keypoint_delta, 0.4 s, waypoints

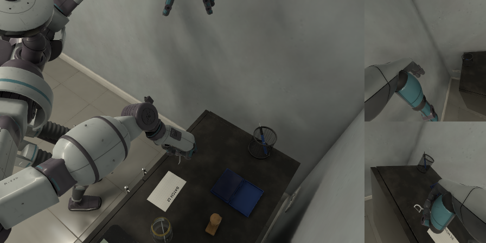R 0 858 494, 0 100 -1, 99 0 -16, 0, tips 24 48 133, 28 66 135, 9 55 79. L 22 512 843, 0 100 0, -99 0 -13, 119, tips 21 14 152, 30 -130 154, 6 -130 154. Camera 904, 1 80 60, 100 -1 0

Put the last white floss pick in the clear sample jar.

R497490490497499480497498478t501505498i501497498m500501499 L500500500
